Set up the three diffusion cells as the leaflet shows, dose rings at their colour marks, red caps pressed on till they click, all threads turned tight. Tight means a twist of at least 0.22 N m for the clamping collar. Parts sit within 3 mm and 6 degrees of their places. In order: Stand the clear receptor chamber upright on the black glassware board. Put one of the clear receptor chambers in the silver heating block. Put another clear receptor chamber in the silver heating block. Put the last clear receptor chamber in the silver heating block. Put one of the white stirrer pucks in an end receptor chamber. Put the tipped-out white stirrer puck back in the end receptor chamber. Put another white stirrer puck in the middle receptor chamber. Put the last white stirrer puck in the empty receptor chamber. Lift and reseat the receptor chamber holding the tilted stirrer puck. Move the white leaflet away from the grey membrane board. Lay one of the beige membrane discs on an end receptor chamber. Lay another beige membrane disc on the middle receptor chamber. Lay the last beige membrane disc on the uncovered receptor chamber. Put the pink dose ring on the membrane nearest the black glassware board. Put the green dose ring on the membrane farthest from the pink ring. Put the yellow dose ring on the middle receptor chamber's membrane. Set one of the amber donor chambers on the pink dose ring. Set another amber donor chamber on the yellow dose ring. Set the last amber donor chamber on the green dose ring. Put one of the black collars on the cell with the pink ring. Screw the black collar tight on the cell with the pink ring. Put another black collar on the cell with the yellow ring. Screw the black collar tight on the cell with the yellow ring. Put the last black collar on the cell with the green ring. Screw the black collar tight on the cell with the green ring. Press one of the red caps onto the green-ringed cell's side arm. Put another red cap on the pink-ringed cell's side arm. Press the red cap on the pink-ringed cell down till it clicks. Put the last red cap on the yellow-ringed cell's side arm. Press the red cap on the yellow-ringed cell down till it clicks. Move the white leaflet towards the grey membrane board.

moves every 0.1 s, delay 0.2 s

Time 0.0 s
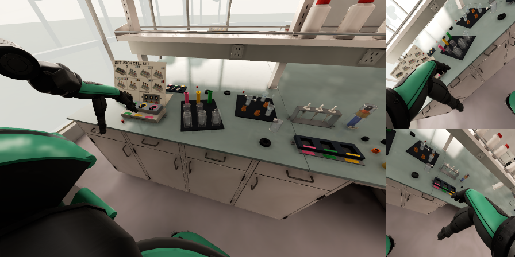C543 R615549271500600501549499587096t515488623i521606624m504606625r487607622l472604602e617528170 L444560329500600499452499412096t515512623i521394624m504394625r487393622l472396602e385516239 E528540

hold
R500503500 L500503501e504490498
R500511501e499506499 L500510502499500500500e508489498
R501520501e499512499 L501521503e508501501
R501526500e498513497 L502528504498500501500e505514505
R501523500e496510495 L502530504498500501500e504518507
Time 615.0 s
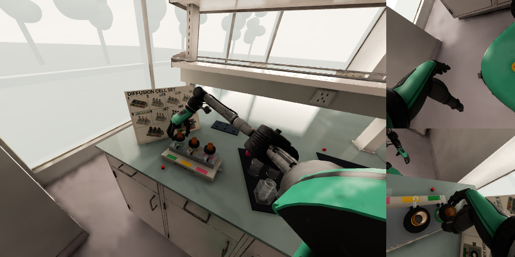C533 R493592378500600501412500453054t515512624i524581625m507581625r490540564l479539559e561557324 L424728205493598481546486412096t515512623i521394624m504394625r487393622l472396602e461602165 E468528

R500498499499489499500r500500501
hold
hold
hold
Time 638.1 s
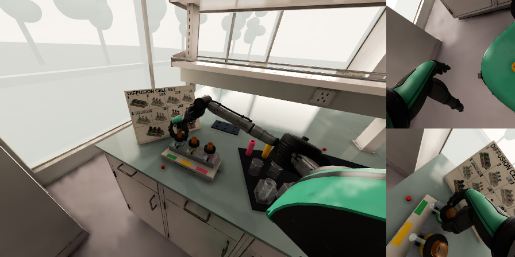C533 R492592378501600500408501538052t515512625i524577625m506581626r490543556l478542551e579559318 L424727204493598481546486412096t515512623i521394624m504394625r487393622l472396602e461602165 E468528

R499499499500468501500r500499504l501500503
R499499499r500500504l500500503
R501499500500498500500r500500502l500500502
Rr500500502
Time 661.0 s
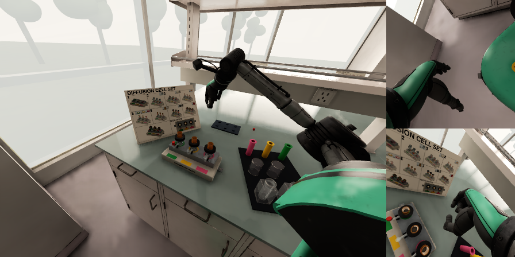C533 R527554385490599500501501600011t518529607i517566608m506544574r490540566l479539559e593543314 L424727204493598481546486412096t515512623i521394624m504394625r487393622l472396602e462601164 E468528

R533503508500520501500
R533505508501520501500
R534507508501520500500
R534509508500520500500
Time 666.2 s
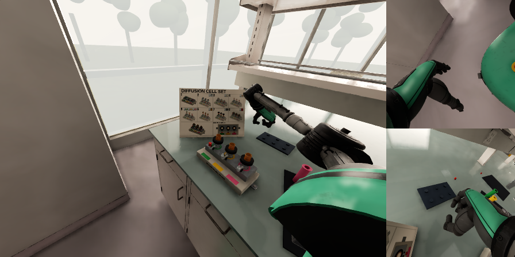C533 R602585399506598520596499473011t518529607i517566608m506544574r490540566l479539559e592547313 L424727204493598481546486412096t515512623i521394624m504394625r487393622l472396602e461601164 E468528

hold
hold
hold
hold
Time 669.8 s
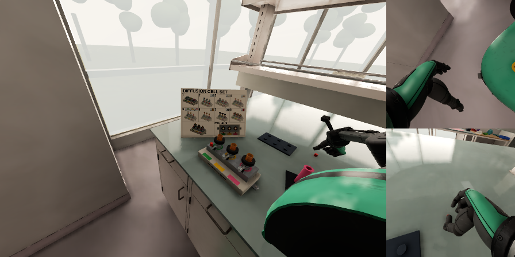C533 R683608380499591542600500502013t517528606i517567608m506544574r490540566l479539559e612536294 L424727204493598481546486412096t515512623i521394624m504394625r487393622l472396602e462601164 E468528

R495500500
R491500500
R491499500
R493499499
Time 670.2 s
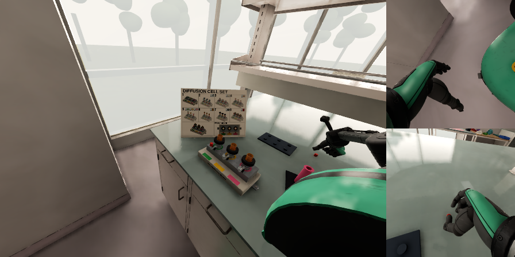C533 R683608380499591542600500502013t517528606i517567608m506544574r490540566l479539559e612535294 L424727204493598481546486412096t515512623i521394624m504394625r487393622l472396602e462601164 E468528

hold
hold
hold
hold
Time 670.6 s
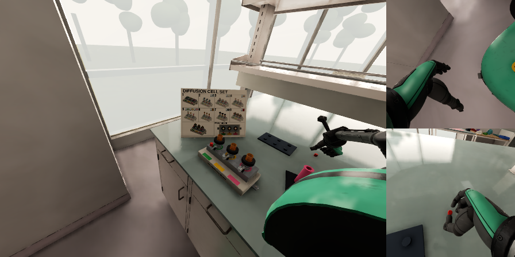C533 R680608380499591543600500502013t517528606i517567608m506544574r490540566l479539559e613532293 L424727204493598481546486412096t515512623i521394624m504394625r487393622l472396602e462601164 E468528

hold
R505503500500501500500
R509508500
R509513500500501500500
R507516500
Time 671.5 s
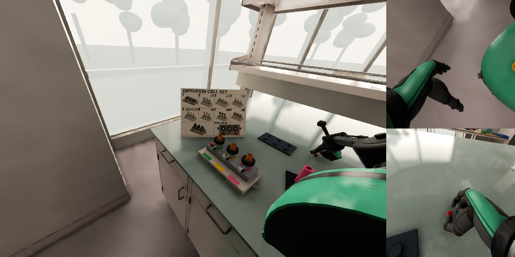C533 R684616380500591542600500501013t517528606i517567608m506544574r490540566l479539559e610542296 L424727204493598481546486412096t515512623i521394624m504394625r487393622l472396602e462601164 E468528

hold
hold
hold
hold
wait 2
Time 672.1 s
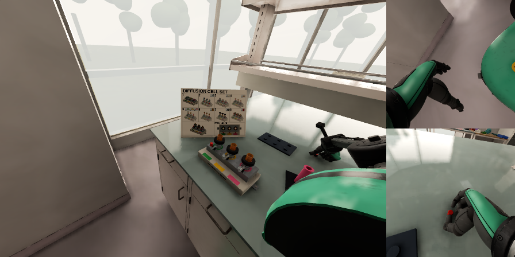C533 R684617380500591542600500500013t517528606i517567608m506544574r490540566l479539559e610543297 L424727204493598481546486412096t515512623i521394624m504394625r487393622l472396602e462601164 E468528

hold
Rt500505500i500495500
hold
Ri501495500
Ri501495500
Rt500501500i501495500
Rt500501500i500495500
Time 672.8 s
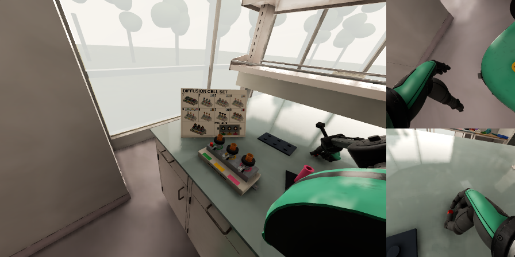C533 R684617380500591542600500500005t517533607i518561608m506544574r490540566l479539559e610543297 L424727204493598481546486412096t515512623i521394624m504394625r487393622l472396602e462601164 E468528

Rt500501500i500497500
Rt500501498i500498498m500500499r500500499
R500500500t501503497i501497497m500500497r500500497l500500497
Rl501500497
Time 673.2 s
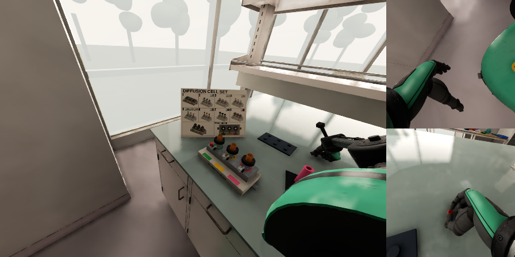C533 R684617380500591542600499500003t517533607i518558609m506544574r490540566l479539559e610543297 L424727204493598481546486412096t515512623i521394624m504394625r487393622l472396602e462601164 E468528

R500496500t500503499i501496499m500500497r500500497
R500491499t499502499i500496499m500500497r500500497l501501498
R497484501500501501500m500500497l500501498
R491479503499504501500r500501498
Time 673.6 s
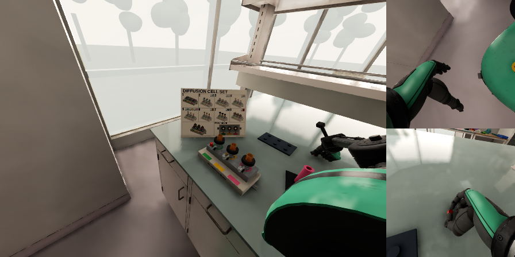C533 R684615380500591542600499500003t518533606i518559608m506544570r490540562l479539556e610541296 L424727204493598481546486412096t515512623i521394624m504394625r487393622l472396602e462601164 E468528

R481475508499507500500
R469475514500508500500
R459477518500508500500
R455480519500508500500
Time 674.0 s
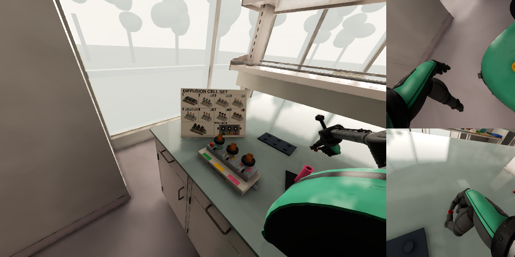C533 R677606383504591542600500492003t518533606i518559609m507544568r490541560l479540555e612534294 L424727204493598481546486412096t515512623i521394624m504394625r487393622l472396602e462601164 E468528

R454482518500507500500i501495498m500500499
R453484517500507500500t500503498i501495497m500500498r500501499l500500499
R453484516500507501500r500501498l500501498
R452482515500507501500m500500498
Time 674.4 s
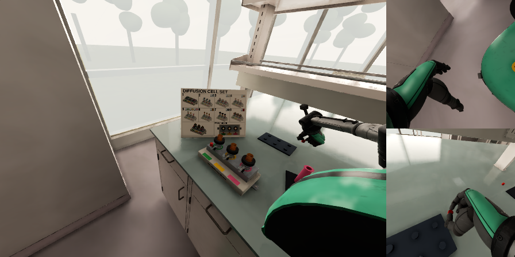C533 R658598390509591541598499481003t518533606i518558609m507544567r490541560l479540554e611533295 L424727204493598481546486412096t515512623i521394624m504394625r487393622l472396602e462601164 E468528

R453481512500508500500r499501498
R453479510500509500500m500501499
R455475508500510501500
R456471505499511501500
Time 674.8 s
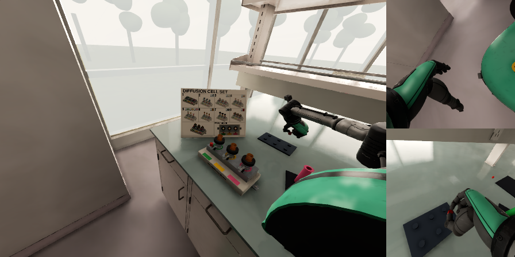C533 R640589396514590540595499469003t518533607i518558608m507544565r490543558l478541553e608537299 L424727204493598481546486412096t515512623i521394624m504394625r487393622l472396602e462601164 E468528

R462473503499511500500e482511519
R471479502499510500500
R482487502500507500500
R492495501
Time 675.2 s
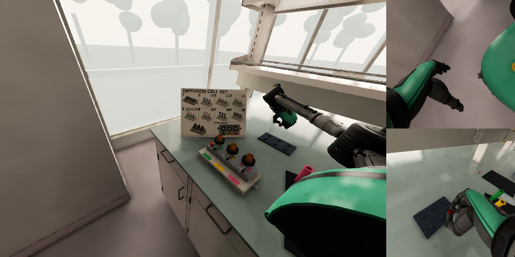C533 R626579397519591538590499457004t518533607i518558608m507545565r490543558l478541553e604541304 L424727204493598481546486412096t515512623i521394624m504394625r487393622l472396602e462601164 E468528

Rt500503499
Rt500501499i501496498m500499501r500499501
Rt500502499m500499502l500499501
Rr500499502
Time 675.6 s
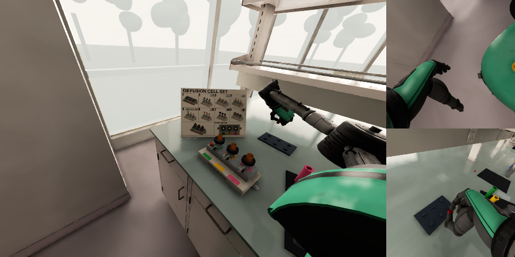C533 R623577397520591537588500453004t518533607i518558608m507545565r490542558l478541553e600542308 L424727204493598481546486412096t515512623i521394624m504394625r487393622l472396602e462601164 E468528

Rm500500502l501499502
R500501500
hold
hold
hold
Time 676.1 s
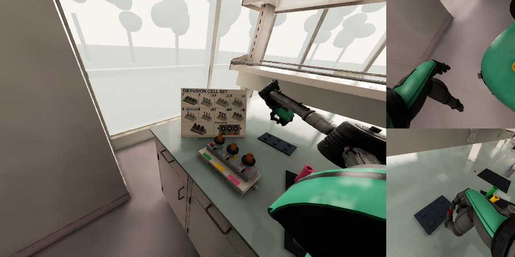C533 R623577397520591537588499453003t518533607i519558608m507544568r490541560l479540555e600543308 L424727204493598481546486412096t515512623i521394624m504394625r487393622l472396602e462601164 E468528

B497502503
B489508512
B477516522
B469522530
R499494494 B466525533
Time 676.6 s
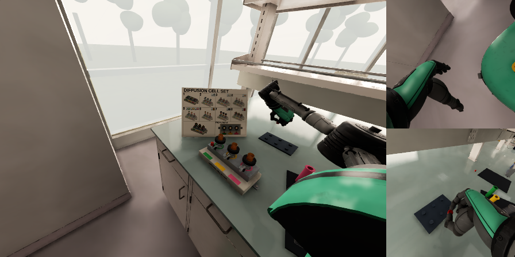C533 R623578397520591536588499453003t518533607i519558608m507544568r490541560l479540555e600542306 L424726203493598480546486412096t515512623i521394624m504394625r487393622l472396602e462601162 E468528

B469522531
B477516522
B489508511
B492508507
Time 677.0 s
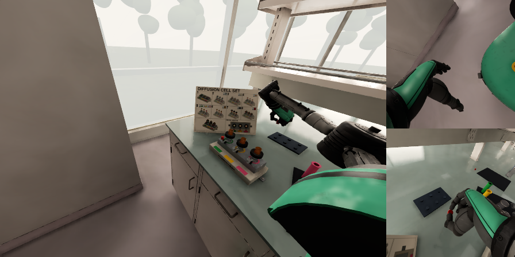C533 R623576398520591537588500453003t518533607i519558608m507544568r490541560l479540555e601543309 L425727205493598481546486412096t515512623i521394624m504394625r487393622l472396602e462601165 E468528

B486514511
B477523518
B472528522
B471529522
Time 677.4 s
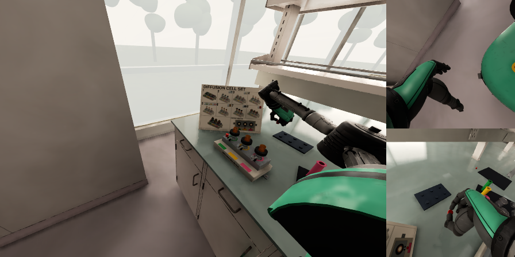C534 R623579397520591536588499453003t518533607i519558608m507544568r490541560l479540555e599542305 L424726202492598480546485412096t515512623i521394624m504394625r487393622l472396602e461601161 E468528

B476524518
B485515512
B493507506
B492509504
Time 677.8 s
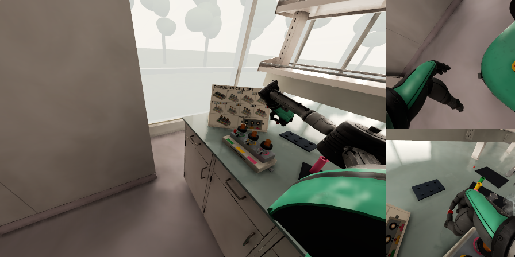C533 R623576398520590538588500453003t518533607i519558608m507544568r490541560l479540555e600543309 L425727205493598481546486412096t515512623i521394624m504394625r487393622l472396602e462601165 E468528

B486518507
B479527510
B476531512
B476531512
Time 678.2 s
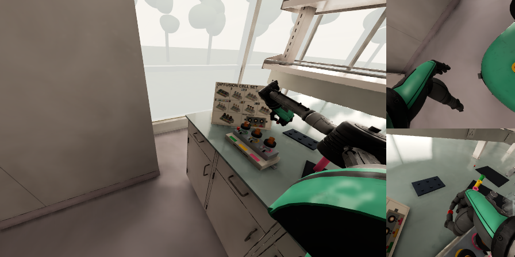C534 R623579397520591536588499453003t518533607i519558608m507544568r490541560l479540555e598542304 L423726203492598480546485412096t515512623i521394624m504394625r487393622l472396602e460601160 E468528

B480525510
B488515506
B494507502
B493510501
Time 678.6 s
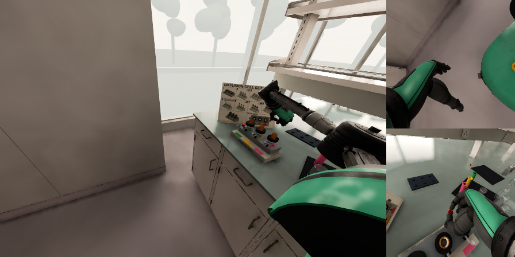C533 R623576398520590537588499453003t518533607i519558608m507544568r490541560l479540555e601543309 L425727205493598481546486412096t515512623i521394624m504394625r487393622l472396602e462601164 E468528

B487520501
B481530502
B479533502
B479532503
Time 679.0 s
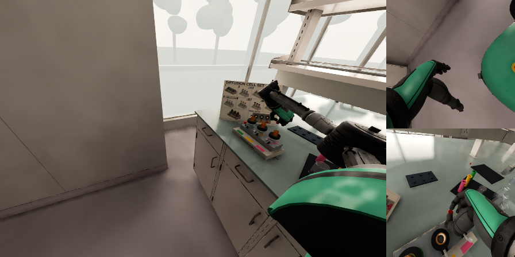C534 R623579397520591536588499453003t518533607i519558608m507544568r490541560l479540555e599542305 L423726203492598480546485412096t515512623i521394624m504394625r487393622l472396602e460601161 E468528

B483525502
B490515501
hold
hold
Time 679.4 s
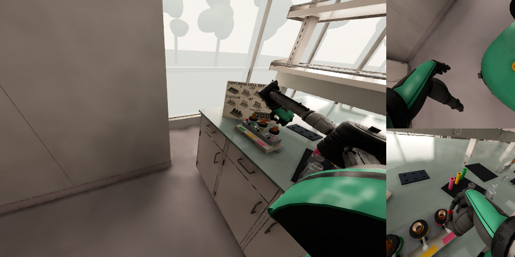C533 R623576398520590537588499453003t518533607i519558608m507544568r490541560l479540555e601543309 L425727205493598481546486412096t515512623i521394624m504394625r487393622l472396602e462601165 E468528

hold
hold
hold
hold
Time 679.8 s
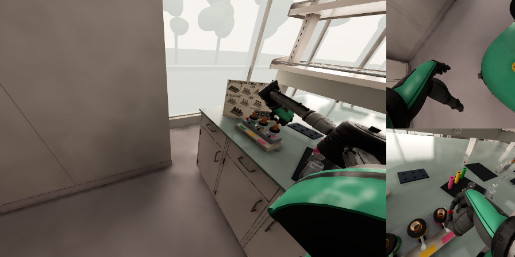C533 R623578397520591537588499453003t518533607i519558608m507544568r490541560l479540555e600543307 L424727204493598480546486412096t515512623i521394624m504394625r487393622l472396602e462601163 E468528

hold
hold
R493507503500498500500
R486513505501496500500
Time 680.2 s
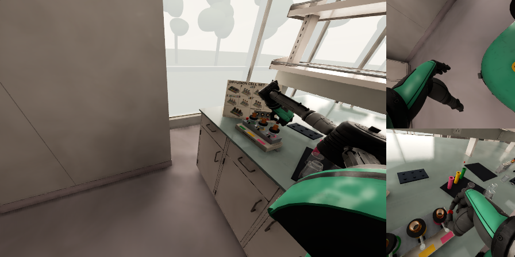C533 R623577397520591537588500453003t518533607i519558608m507544568r490541560l479540555e600543308 L424727204493598481546486412096t515512623i521394624m504394625r487393622l472396602e462601164 E468528

R484516505501495500500
R488516503501495501500
R493512502
R497507500500498500500
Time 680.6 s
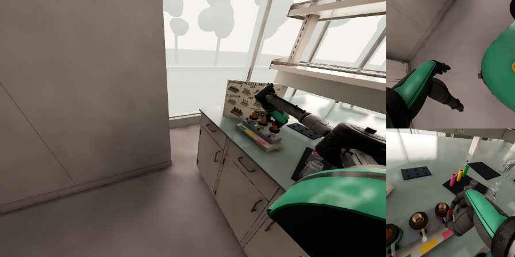C533 R618582399518590539591500458003t518533607i519558608m507544568r490541560l479540555e600544308 L424727204493598481546486412096t515512623i521394624m504394625r487393622l472396602e462601164 E468528

R498502500500499500500
hold
hold
hold
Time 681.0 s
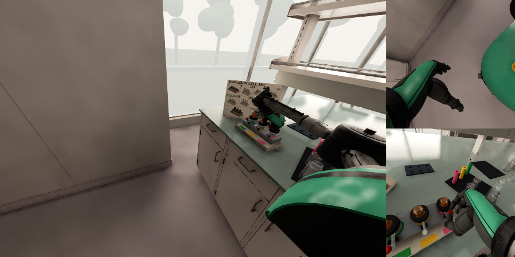C533 R616585400517590540592500460003t518533607i519558608m507544568r490541560l479540555e600544307 L424727204493598481546486412096t515512623i521394624m504394625r487393622l472396602e462601164 E468528

hold
hold
hold
R500499499
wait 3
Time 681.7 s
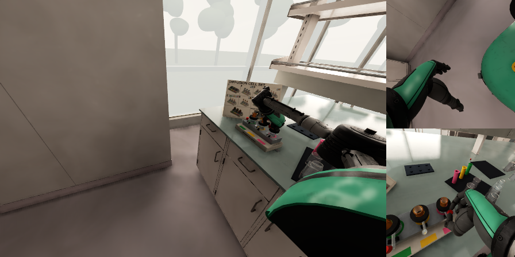C533 R616585399517590540592501460003t518533607i519558608m507544568r490541560l479540555e601544307 L424727204493598481546486412096t515512623i521394624m504394625r487393622l472396602e462601164 E468528

R500501499
R500503498
R499504498
R498505497
R497505497
R498505497
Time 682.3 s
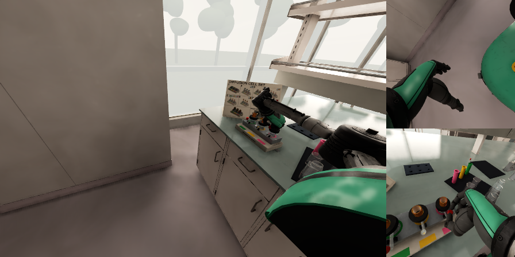C533 R616586399517590540592501460003t518533607i519558608m507544568r490541560l479540555e601544307 L424727204493598481546486412096t515512623i521394624m504394625r487393622l472396602e462601164 E468528

R499505498
R499505499
R499505500
R500506500
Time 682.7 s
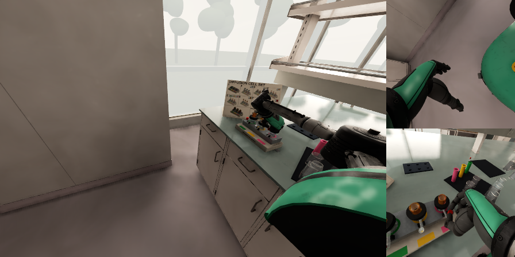C533 R615588398517590540592501460003t518533607i519558608m507544568r490541560l479540555e602544306 L424727204493598481546486412096t515512623i521394624m504394625r487393622l472396602e462601164 E468528

R500506500
R500506500
R500505499
R500504499
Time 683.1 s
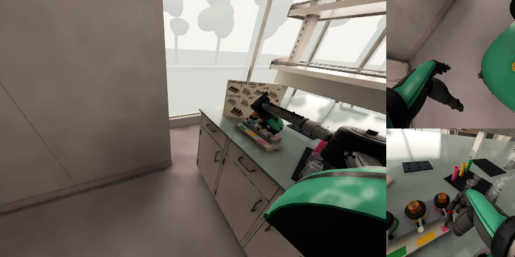C533 R615591398517590540592501460003t518533607i519558608m507544568r490541560l479540555e602545306 L424727204493598481546486412096t515512623i521394624m504394625r487393622l472396602e462601164 E468528

hold
R501502500
hold
Rt499503498
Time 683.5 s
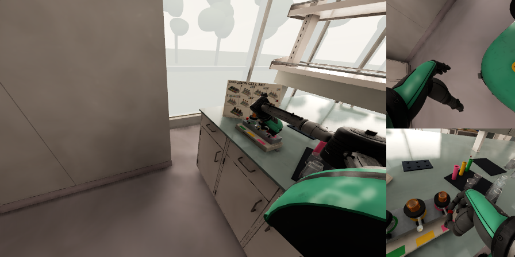C533 R615592398517590540592501460003t518533607i519558608m507544568r490541560l479540555e602545306 L424727204493598481546486412096t515512623i521394624m504394625r487393622l472396602e462601164 E468528

Rm500500499l500501499
Ri500497499
Rt500501499i500499499l501500500
Rt500499500i500500499m500500501l500499501
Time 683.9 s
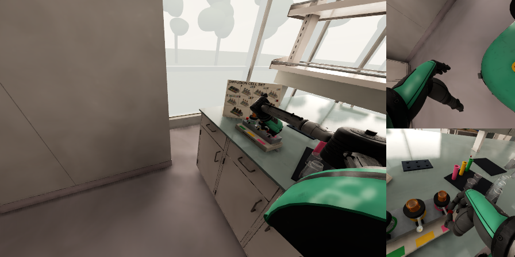C533 R615593398517590540592501460003t518533607i519558608m507544568r490541560l479540554e602545306 L424727204493598481546486412096t515512623i521394624m504394625r487393622l472396602e462601164 E468528

Rt500498500i500501499
Rt500497501i500502500
Rt500497500i500504500
Rt500496500i499506500m500500503r500500502l501500502
